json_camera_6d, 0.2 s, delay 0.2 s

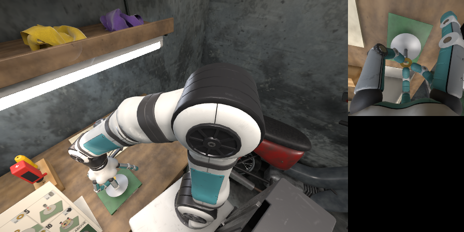R -263 271 595, 0 70 71, 14 70 -70, 22, tips 0 -19 133, 99 -32 140, 12 15 132, -11 15 132, -99 -32 140. Base. Camera 730, 0 -70 -71
{"arm": {"position": [-0.263, 0.271, 0.595], "rotation": [0.990, -0.099, 0.104, 0.144, 0.703, -0.697], "gripper": 0.022, "thumb": [0.000, -0.019, 0.133], "index": [0.099, -0.032, 0.140], "middle": [0.012, 0.015, 0.132], "ring": [-0.011, 0.015, 0.132], "little": [-0.099, -0.032, 0.140]}, "base": [0.000, 0.000, 0.000]}

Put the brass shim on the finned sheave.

{"arm": {"position": [-0.263, 0.290, 0.614], "rotation": [0.990, -0.099, 0.104, 0.144, 0.703, -0.696], "gripper": 0.018, "thumb": [0.000, -0.017, 0.131], "index": [0.099, -0.033, 0.139], "middle": [0.010, 0.014, 0.131], "ring": [-0.009, 0.014, 0.131], "little": [-0.099, -0.032, 0.141]}, "base": [0.000, 0.000, 0.000]}
